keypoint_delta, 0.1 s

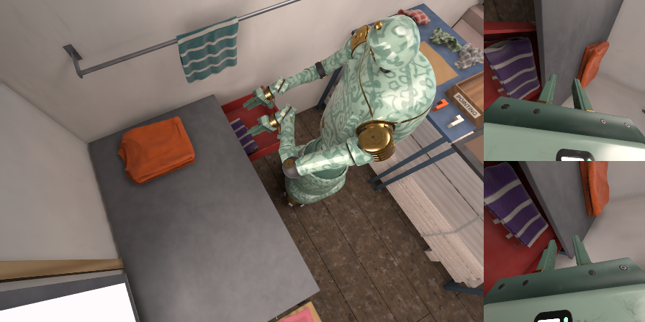R 38 1101 755, -80 58 -19, -56 -82 -14, 31. L 60 1104 596, -79 58 -18, -56 -81 -15, 31. Base. Camera 1996, 1 93 37, 100 -1 0

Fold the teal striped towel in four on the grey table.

R515489494477482513483467518 L462490483483466518478481512 B500500500
